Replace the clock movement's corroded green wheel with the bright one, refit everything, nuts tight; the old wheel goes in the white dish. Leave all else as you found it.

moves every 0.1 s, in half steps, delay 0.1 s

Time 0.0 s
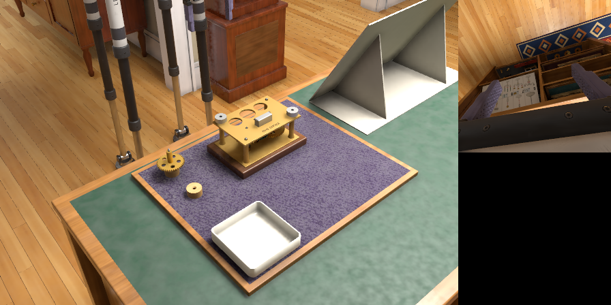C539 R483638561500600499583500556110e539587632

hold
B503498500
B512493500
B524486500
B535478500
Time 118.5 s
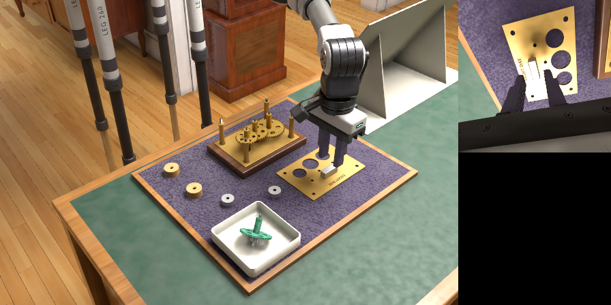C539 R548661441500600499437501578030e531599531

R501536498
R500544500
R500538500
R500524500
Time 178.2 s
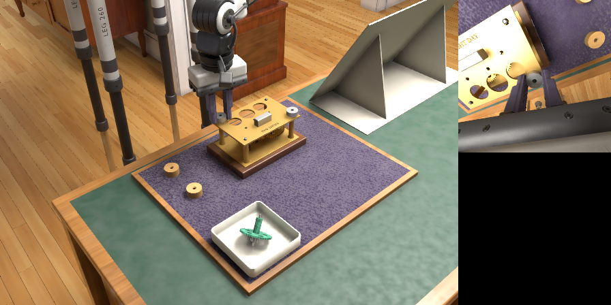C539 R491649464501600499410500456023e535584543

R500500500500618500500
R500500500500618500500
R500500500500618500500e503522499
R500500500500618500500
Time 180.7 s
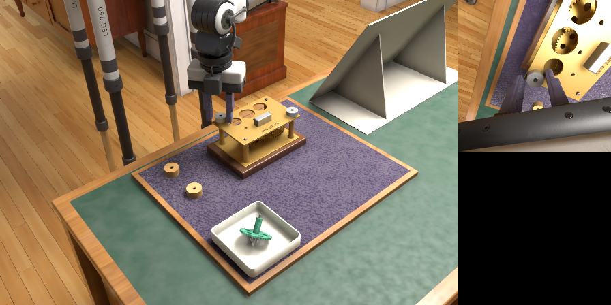C539 R491649464501600499598499479033e536594543

R500500500500396500500
R500500500500384500500
R500500500500382500500
R500500500499380502500
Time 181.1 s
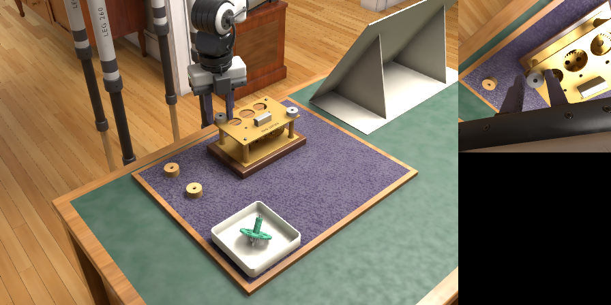C539 R491649464501600499595499531032e536593543

R500500500499382502500
R500500500500382500500e501496503
R500500500500382500500
R500500500500382500500
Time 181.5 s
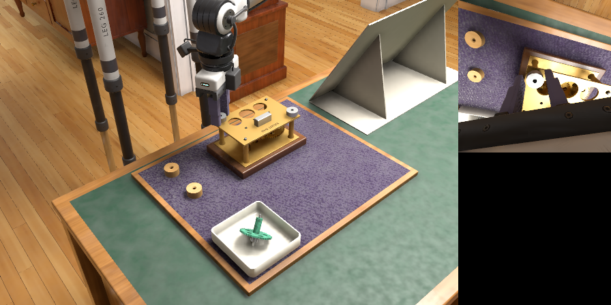C539 R491649464500600499530501595032e536591543

R500500500500382500500
R500500500500382500500
R500500500500382500500
R500498500499382502500
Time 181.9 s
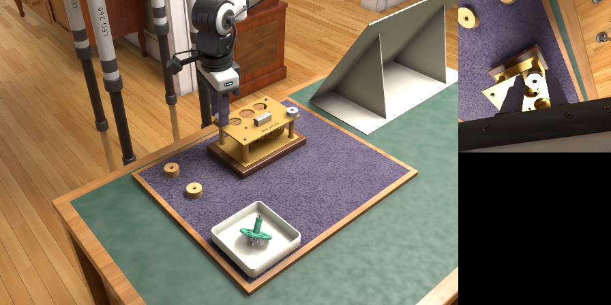C539 R491649464501600499458501591032e536589543

R500500500499382502500e499492502
R500500500500382500500
R500500500500382500500
R500500500500382500500e498490499
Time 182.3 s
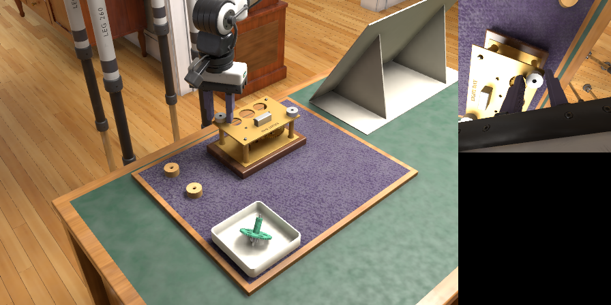C539 R491649464500600499402500518032e536587543

R500500500500380500500
R500500500500382500500
R500500500500382500500
R500500500500382500500
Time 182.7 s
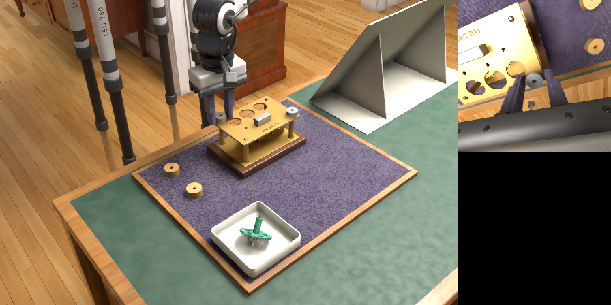C539 R491649464500600499421500438032e535584543

R500500500500382500500
R500500500500382500500e497486501
R500500500500382500500
R500500500500382500500
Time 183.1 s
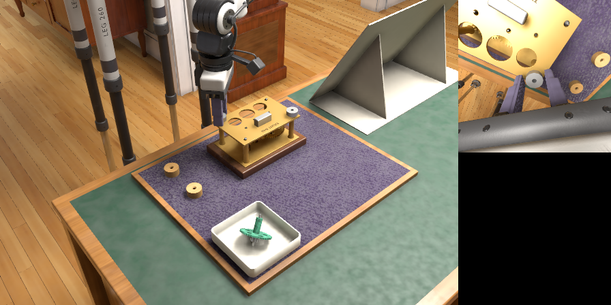C539 R491649464500600499494499400032e534580543

R500500500500406500500
R500500500500452500500
R500500500
hold
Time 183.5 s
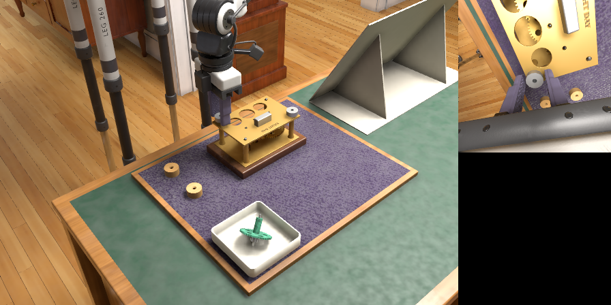C539 R491649464501600499553499415032e534577543

R500500500500500500500
hold
R500500500
R500500500500500500468
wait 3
